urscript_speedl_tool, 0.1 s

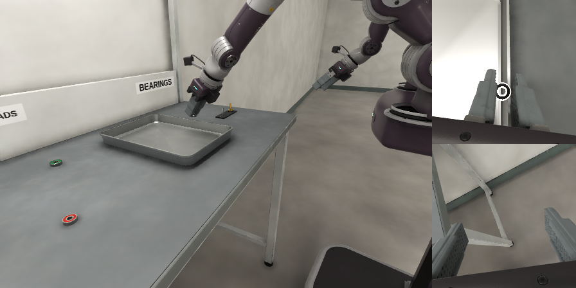R 461 170 1039, -57 73 37, 67 15 72, 94. L -79 196 747, -47 80 38, 62 -1 78, 21. Camera 269, 0 39 92, 100 1 0

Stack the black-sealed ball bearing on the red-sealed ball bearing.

speedl(in_tool([0.000, 0.000, 0.000, 0.00, 0.00, 0.00]), a=5) # right
rq_move(0) # right
speedl(in_tool([-0.054, -0.235, -0.051, 0.23, -0.02, -0.32]), a=5) # left
rq_move(254) # left
